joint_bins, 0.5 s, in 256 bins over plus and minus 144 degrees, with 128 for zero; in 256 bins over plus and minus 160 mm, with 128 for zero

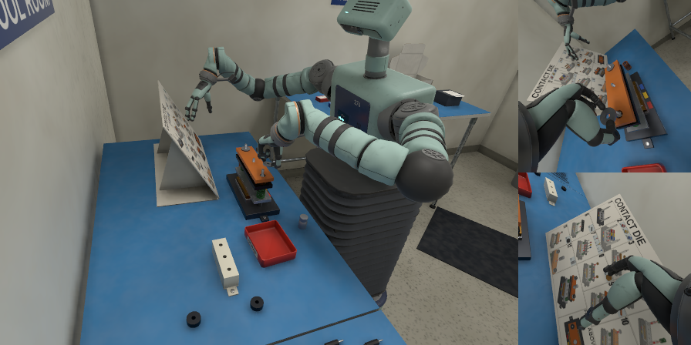R joints 50 55 -9 104 102 -107 35, 551 -262 188, 1 0 -100, 82 57 0, 81, tips 12 -11 103, 20 87 105, 6 90 105. L joints 82 72 -62 126 108 -64 25, 431 101 177, -1 0 -100, -40 92 1, 14, tips 15 -21 91, 15 -56 92, 5 -38 53. Torso joints 203. Base. Camera 732 786 619, -32 -78 -53, -94 33 7

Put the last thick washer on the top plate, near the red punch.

128 128 128 128 128 128 128 255 128 128 128 128 128 128 128 128 128 129 124 127 127 124 128 132 0 128 128 128 128 128 128 128 128 128 128 128 128 128
